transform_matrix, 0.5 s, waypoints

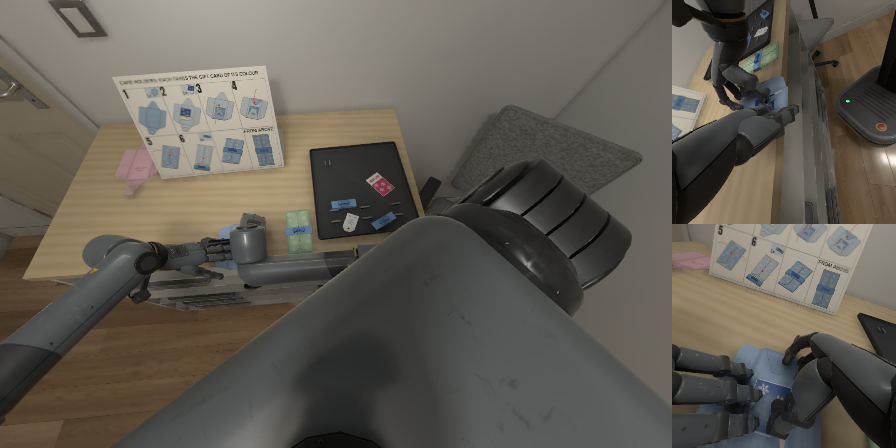R 491 0 867, 15 32 -94, 79 -61 -8, 33, tips 17 13 111, 27 81 112, 6 44 75, -13 40 66. L 474 153 874, 3 24 -97, 1 97 24, 48, tips 71 -87 87, 34 -146 93, 6 -157 97, -22 -148 93. Base. Camera 99 -38 1529, 36 -28 -89, -61 -79 0
right matrix: 0.598 0.788 0.146 0.491 0.727 -0.610 0.315 0.000 0.338 -0.082 -0.938 0.867; gripper: 0.033; thumb: 0.017 0.013 0.111; index: 0.027 0.081 0.112; middle: 0.006 0.044 0.075; ring: -0.013 0.040 0.066
left matrix: -1.000 0.007 0.029 0.474 0.014 0.970 0.242 0.153 -0.026 0.243 -0.970 0.874; gripper: 0.048; thumb: 0.071 -0.087 0.087; index: 0.034 -0.146 0.093; middle: 0.006 -0.157 0.097; ring: -0.022 -0.148 0.093
base: 0.000 0.000 0.000

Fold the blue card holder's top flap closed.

right matrix: 0.601 0.787 0.140 0.492 0.727 -0.610 0.315 0.000 0.333 -0.087 -0.939 0.864; gripper: 0.034; index: 0.027 0.084 0.114; middle: 0.006 0.044 0.074
left matrix: -1.000 0.012 0.029 0.475 0.019 0.968 0.249 0.154 -0.025 0.250 -0.968 0.873; gripper: 0.047; middle: 0.006 -0.155 0.099; ring: -0.022 -0.147 0.093
